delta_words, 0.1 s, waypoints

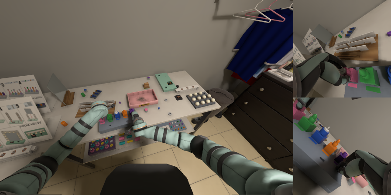R -86 619 375, -10 93 36, -24 -38 89, 0, tips 12 40 103, 20 41 105, 5 43 105. L -316 584 358, 0 100 1, 85 1 -53, 21, tips 13 -23 104, 20 -56 105, 6 -57 105. Base. Head 0 45. Camera 674, 0 73 68, 100 0 0

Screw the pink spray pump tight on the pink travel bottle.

R right 1 down 3 away 1 tipnear 1 cw 1t501501500i499498499m500497499 L right 0 cw 9 close 15t501489497i499505499m499506498 B500500499 E502500
